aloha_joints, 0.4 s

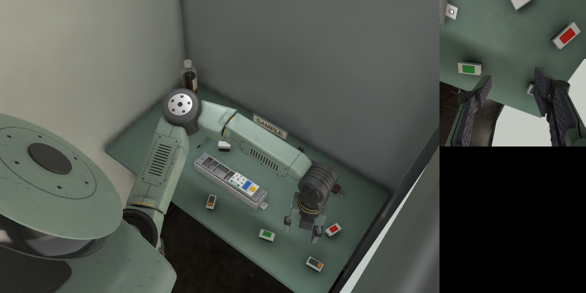R joints -30 106 89 116 75 84 -112, 602 -213 98, 0 1 -100, 44 -90 -1, 62. Torso joints 604. Base. Camera 94 -374 1130, 45 40 -80, 65 -76 -1
[-0.522, 1.853, 1.547, 2.032, 1.304, 1.473, -1.954, 0.51, 0.604, 0.000, 0.000, 0.000]

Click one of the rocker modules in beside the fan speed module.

[-0.330, 1.806, 1.581, 1.950, 1.357, 1.471, -1.759, 0.51, 0.605, 0.000, 0.000, 0.000]
